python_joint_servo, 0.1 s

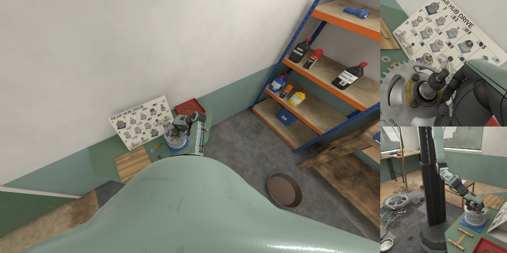R joints 10 13 85 37 -80 -66, 608 46 141, 4 6 -100, 57 82 7, 0, tips 22 43 128, 24 70 131, 8 53 86, -13 48 76. Torso joints 827. Base. Head -3 58. Camera 99 -4 992, 53 -3 -85, -5 -100 0
arm.servo_j([0.168, 0.227, 1.478, 0.651, -1.395, -1.146])
arm.gripper.move(0.000)
arm.move_thumb(0.022, 0.043, 0.128)
arm.move_index(0.024, 0.070, 0.131)
arm.move_middle(0.008, 0.053, 0.086)
arm.move_ring(-0.013, 0.048, 0.076)
torso.move(0.827)
base.move(0.000, 0.000, 0.000)
head.move(-0.055, 1.013)

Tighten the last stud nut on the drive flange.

arm.servo_j([0.132, 0.126, 1.608, 0.525, -1.227, -0.847])
arm.move_thumb(0.023, 0.049, 0.126)
arm.move_index(0.026, 0.063, 0.128)
arm.move_middle(0.008, 0.053, 0.081)
arm.move_ring(-0.013, 0.048, 0.074)
